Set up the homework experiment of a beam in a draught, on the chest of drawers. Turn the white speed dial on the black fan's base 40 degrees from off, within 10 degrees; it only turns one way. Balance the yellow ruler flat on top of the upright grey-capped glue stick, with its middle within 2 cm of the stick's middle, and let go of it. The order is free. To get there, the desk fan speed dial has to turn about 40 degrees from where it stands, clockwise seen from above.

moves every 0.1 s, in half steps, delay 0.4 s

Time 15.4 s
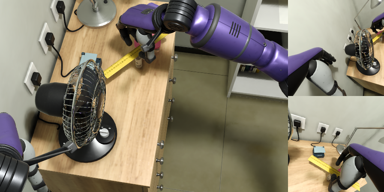C563 R484797456490599491435500576025t528546696i529618698m511576630r483571612l462568602e623775407 L417740336500600500558500418168t526518716i537318718m507317719r478316713l451319680e381741231

R481510409477490519500
R479516409477492519500e499554488
R477522411477492517500
R475524413477490517500
R473528413475490519500
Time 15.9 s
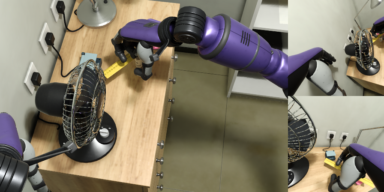C563 R479797433474594477430498572025t528546696i529618698m511576630r483571615l463568604e629787406 L417740336500600500558500418168t526518716i537318718m507317719r478316713l451319680e381741231

R471534416475490519500
R469540420475492519500
R467544422475492519500
R470546430479492517500
R472542439481494513500
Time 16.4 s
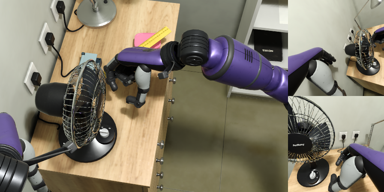C563 R471803408461582458425499567025t528546696i529618698m511576630r483571615l463568604e632804401 L417740336500600500558500418168t526518716i537318718m507317719r478316713l451319680e381741231

R479532455485496511500
R486522469490498509500
R495510484494500504500
hold
hold
